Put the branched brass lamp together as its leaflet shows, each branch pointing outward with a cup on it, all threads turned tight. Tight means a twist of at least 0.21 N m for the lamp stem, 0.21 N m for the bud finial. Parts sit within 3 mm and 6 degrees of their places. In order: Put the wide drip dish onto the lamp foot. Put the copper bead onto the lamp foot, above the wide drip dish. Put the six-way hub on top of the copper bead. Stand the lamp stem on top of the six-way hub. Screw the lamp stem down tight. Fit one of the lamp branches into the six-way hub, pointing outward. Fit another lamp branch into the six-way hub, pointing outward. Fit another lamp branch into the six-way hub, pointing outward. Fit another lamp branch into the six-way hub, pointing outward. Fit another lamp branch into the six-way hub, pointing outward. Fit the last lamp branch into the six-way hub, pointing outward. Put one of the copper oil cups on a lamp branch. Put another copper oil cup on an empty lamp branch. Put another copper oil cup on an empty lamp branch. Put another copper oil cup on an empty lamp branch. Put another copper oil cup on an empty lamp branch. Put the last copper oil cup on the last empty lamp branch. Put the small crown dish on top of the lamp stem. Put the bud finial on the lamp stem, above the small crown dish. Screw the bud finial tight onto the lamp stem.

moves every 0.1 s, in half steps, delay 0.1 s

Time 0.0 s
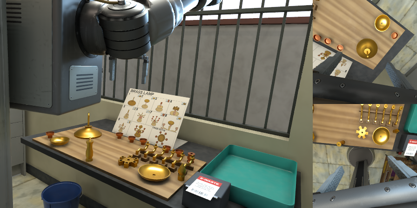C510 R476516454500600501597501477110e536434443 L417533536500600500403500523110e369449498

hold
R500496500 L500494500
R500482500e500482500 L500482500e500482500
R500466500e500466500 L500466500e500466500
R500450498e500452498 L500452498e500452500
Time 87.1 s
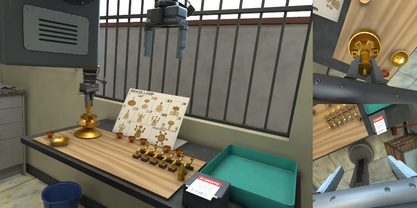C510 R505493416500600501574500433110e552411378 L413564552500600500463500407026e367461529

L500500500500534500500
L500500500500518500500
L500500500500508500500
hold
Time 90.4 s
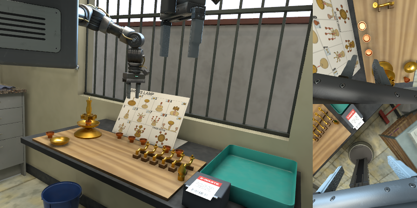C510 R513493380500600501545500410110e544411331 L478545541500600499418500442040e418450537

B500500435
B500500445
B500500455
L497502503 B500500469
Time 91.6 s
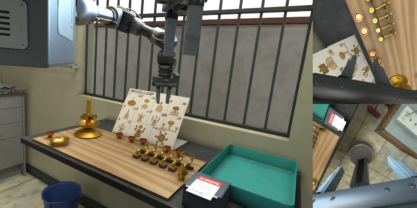C510 R511493359500600501523500403110e529411301 L512545523500600500407500462040e457450531

L483514480500476500500
L474532469500454500500
L475544465500434500500
L472552462500416500500
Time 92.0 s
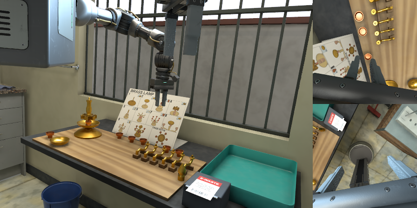C510 R511493359500600501523500403110e529411301 L508550519500600500418500443026e455452532

L474554463500406500500
L472556464500402500500
L474554463500402500500e500536498
L472554462500400500500e501534498
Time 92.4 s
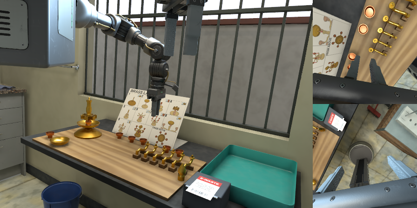C510 R511493359500600501523501403110e529411301 L503561512500600500469500405026e454460533

L474552463500402500500e500532498
L470554464500402500500e501542496
L474552463500402500500e499538496
L472554464500406500500
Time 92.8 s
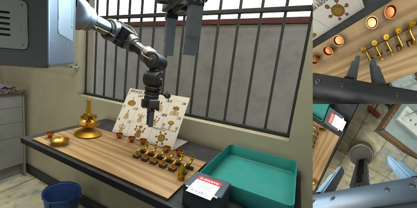C510 R511493359500600501523500403110e529411301 L498571504500600500537500407026e455468532

L475554465500414500500
L478554470500430500500
L482550478500450500500
L490542486500470498500
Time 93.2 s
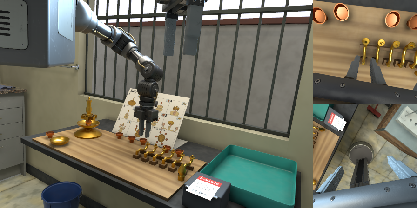C510 R511493359500600501523500403110e529411301 L493582498499600500580501440026e455476530

L497528495
L500514498
hold
hold
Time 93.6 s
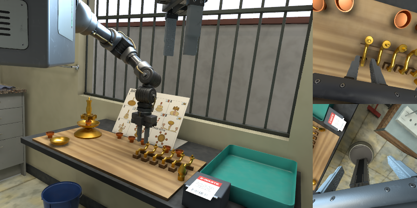C510 R511493359500600501523500403110e529411301 L492588497500600500585500447026e455481529

hold
hold
hold
L502500500
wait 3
L498528500
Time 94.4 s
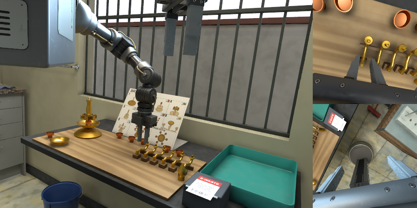C510 R511493359500600501523500403110e529411301 L492588497500600500585500447026e455481529

L498554500
L498564500
L500552500500500500500
L500536500
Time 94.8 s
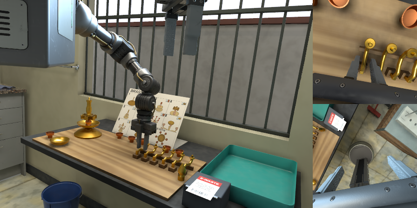C510 R511493359500600501523500403110e529411301 L492597497500600500585500447026e456486527

L498522500
L500510500
hold
hold
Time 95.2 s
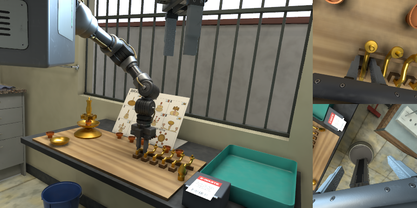C510 R511493359500600501523500403110e529411301 L492601497500600500585500447026e457489525

hold
L500500500500500500474
hold
hold
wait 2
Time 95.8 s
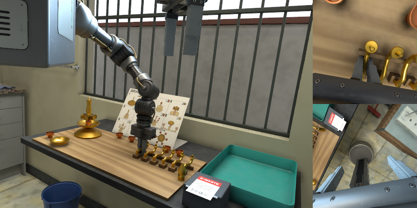C510 R511493359500600501523500403110e529411301 L492602497500600500585500447010e457489525

hold
L500490498e505488503
L500474498
L500454500
L500442500
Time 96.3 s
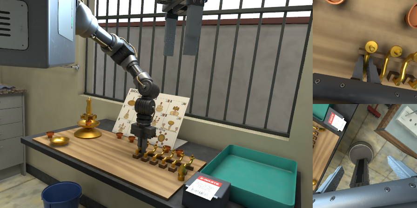C510 R511493359500600501523500403110e529411301 L492600497500600500585500447010e457488526

L486442493500496500500
L460456481500490502500
L427468473500482502500
L397474466500472500500
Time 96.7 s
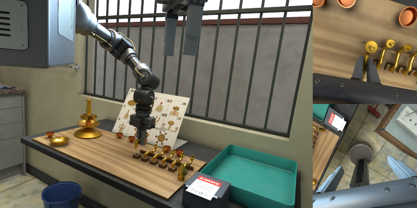C510 R511493359500600501523500403110e529411301 L489589495500600500586500449010e454482529

L375474471500464500500
L363474481498458500500e412482528
L356474495498454500500
L358474509500452500500
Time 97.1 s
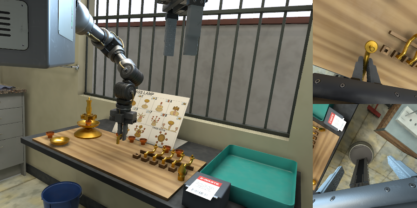C510 R511493359500600501523501403110e529411301 L466584490500600500596500471010e439480535

L360472525500452502500
L366470540500452500500
L371470555500452500500
L377470570500452500500
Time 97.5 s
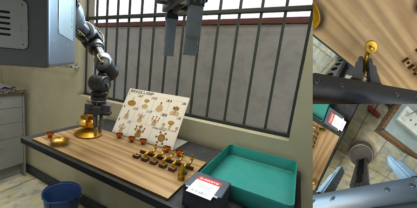C510 R511493359500600501523501403110e529411301 L438578494500600500600500504010e412471539

L387468582500452500500
L398468594500452500500e371414456
L411470605500452500500e391428451
L422472616500452500500e417442455
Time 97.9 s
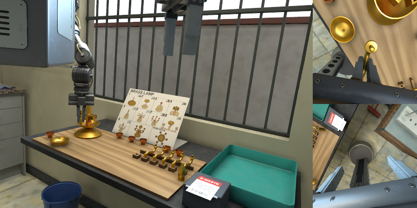C510 R510493359500600501523500403110e529411301 L415572510500600500593500537010e383453534

L435474626502454500500e446458466
L448476629502454501500e472476480
L464480627500454502500e492492494
L477486615500454502500e503506503
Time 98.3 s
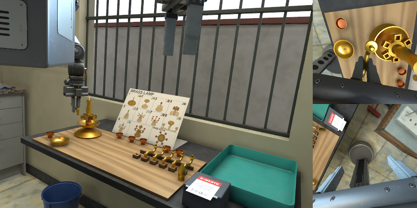C510 R511493359500600501523501403110e529411301 L401567535500600501576500565010e370444526

L489496598502462501500
L497504579502472501500
L502510559502482500500
L503512536
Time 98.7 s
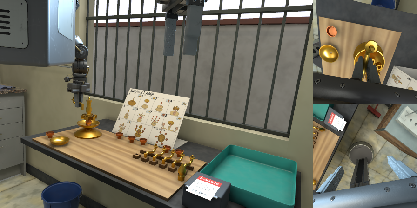C510 R511493359500600501523500403110e529411301 L398566555499600500556500583010e372446528

L502512518
hold
hold
hold
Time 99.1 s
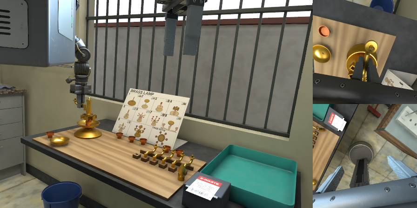C510 R511493359500600501523500403110e529411301 L399568561499600501553500585010e375448530

L500514500
L499530502
L499540502
L499538502
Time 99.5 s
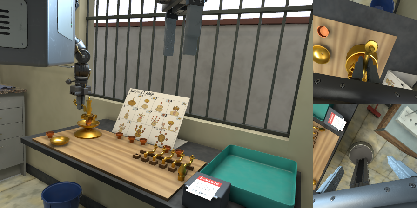C510 R511493359500600501523501403110e529411301 L399571561499600501553500585010e377450531

L500530500
L500520498
hold
hold
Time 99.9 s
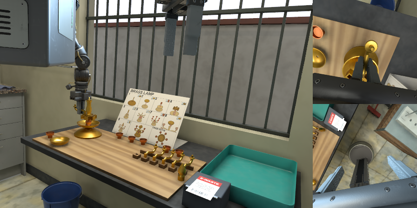C510 R511493359500600501523500403110e529411301 L398577561499600501553500585010e381453533

hold
hold
L500500498500500500516
hold
hold
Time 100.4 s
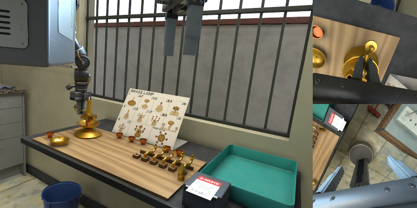C510 R511493359500600501523500403110e529411301 L398577561499600501553499585012e381453533

hold
L502490500
L502470500
L500446500
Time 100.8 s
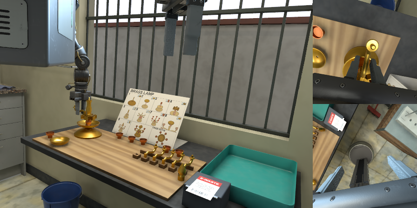C510 R511493359500600501523500403110e529411301 L399577561499600501553499585026e381453533

L498428500
L501418504500502500500e459466475
L502410516498508500500
L520414524498516500500
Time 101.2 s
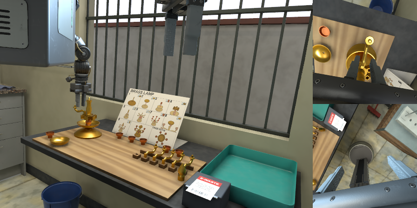C510 R511493359500600500523500403110e529411301 L399564561499600501553499585026e374446529

L551428524498526500500
L592454512500534500500
L621480497500540500500
L634502477498542500500
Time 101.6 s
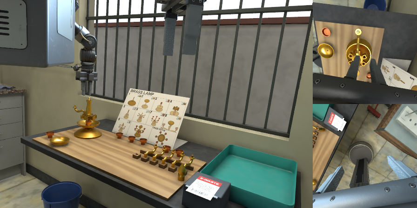C510 R510493359500600501523500403110e529411301 L408549565500600501566499575026e374442529

L639516463498544500500
L634524450500544500500
L628530441500542500500
L622534434500542500500
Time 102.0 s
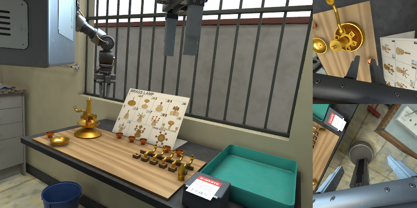C510 R511493359500600500523500403110e529411301 L435551559500600501585500552026e388450535

L618538429500542500500
L617540423500544498500
L612542418500544500500
L606544414500544500500
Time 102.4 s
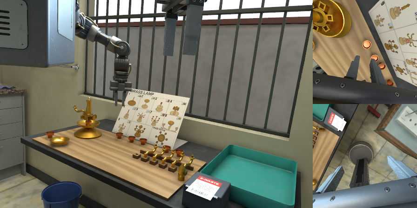C510 R511493359500600501523500403110e529411301 L458559545500600501597500525026e405462539

L603546408500544500500e604562495
L596546408500542500500e606552488
L595546402500544500500e608556479
L588546398498544500500e604560470
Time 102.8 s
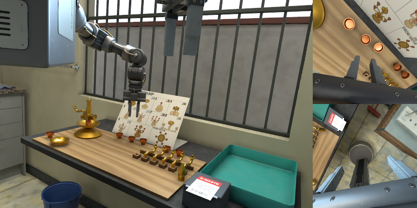C510 R511493359500600500523500403110e529411301 L479568527500600501600500494026e425475538

L579548394498542500500e598554465
L569546396500542498500
L555542406500540498500
L540540420500534500500
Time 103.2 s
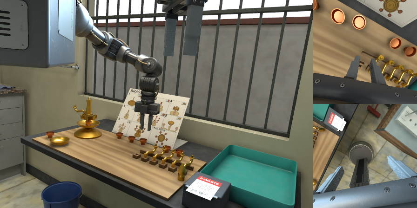C510 R511493359500600500523500403110e529411301 L495577506500600500594500465026e446486531

L525538436500524500500
L515534453500516500500
L505528472
L503518487
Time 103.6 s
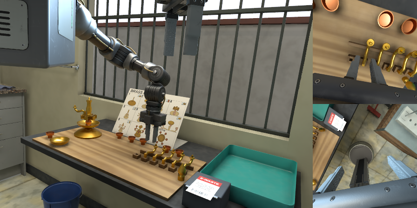C510 R511493359500600501523500403110e529411301 L502585492500600500585500448026e456493524

L499508496
hold
hold
hold
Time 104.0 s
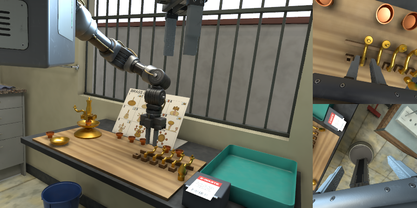C510 R511493359500600501523500403110e529411301 L502588490500600500585500447026e457495523

L500528502500502498500
L499554502
L497566503
L500552502
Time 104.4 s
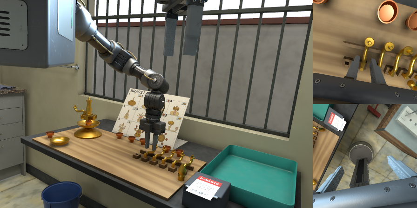C510 R511493359500600501523501403110e529411301 L502594491500600499585500447026e456497522

L500536500502500500500
L500522498
L500510500
hold
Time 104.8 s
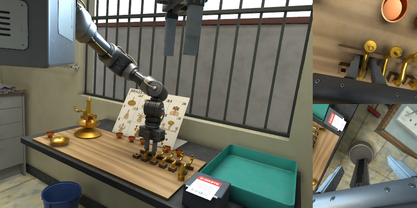C510 R511493359500600501523500403110e529411301 L502601491500600500585500447026e457502519

hold
L498500500
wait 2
L498500499
hold
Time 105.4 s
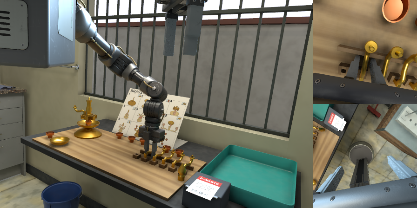C510 R511493359500600501523500403110e529411301 L502601491500600500585500447026e457502519

hold
hold
L500500500500500500474
hold
hold
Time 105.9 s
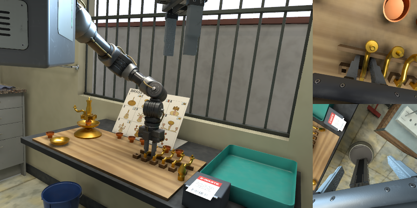C510 R511493359500600501523500403110e529411301 L501602491500600500585500447019e456502519

hold
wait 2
L500490500
L500474500
L500456500
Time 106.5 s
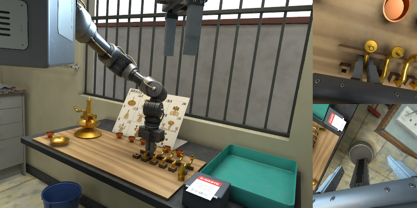C510 R511493359500600501523500403110e529411301 L501601491500600500584500447010e456502520

L500444500
L499442513
L495452538500498500500
L487464573500494500500
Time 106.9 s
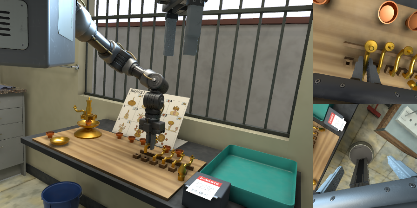C510 R511493359500600501523500403110e529411301 L501591491501600500584500447010e455497523

L472470604500488500500
L456470622500486500500
L441470628500484500500
L427470628500482500500
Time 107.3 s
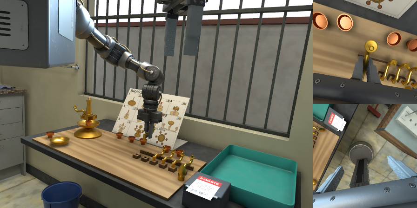C510 R511493359500600501523501403110e529411301 L497584510501600500588500452010e446489530

L417470622500480500500
L410470611502482500500
L403470607502482500500
L395468600502482500500
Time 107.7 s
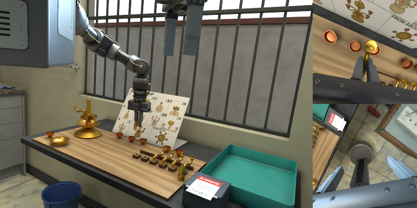C510 R511493359500600501523501403110e529411301 L481579534501600500593500464010e428480537

L389468594500482500500
L383468585500482500500
L377468578500482500500
L372470567500482500500
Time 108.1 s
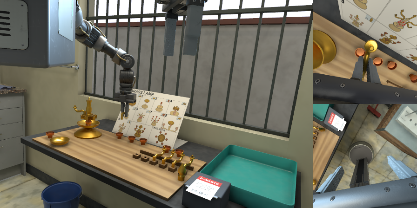C510 R511493359500600501523500403110e529411301 L459572554501600501597500476010e410469539

L368470558500482500500
L371474545502482501500
L382480532502484501500e441450486
L398488519500486500500
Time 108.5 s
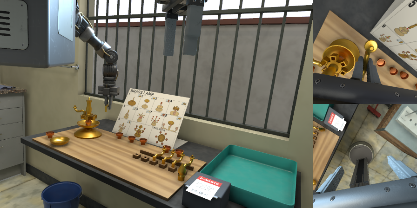C510 R511493359500600501523500403110e529411301 L434567566500600501599500488010e395457538

L418496508500490500500
L436506502500492500500
L460514498
L481514499
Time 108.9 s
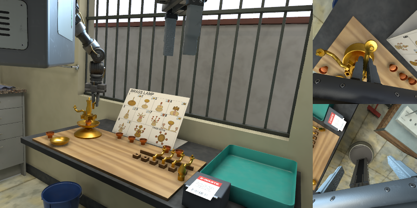C510 R511493359500600501523500403110e529411301 L416566569500600502600500496010e388450535

hold
hold
hold
hold
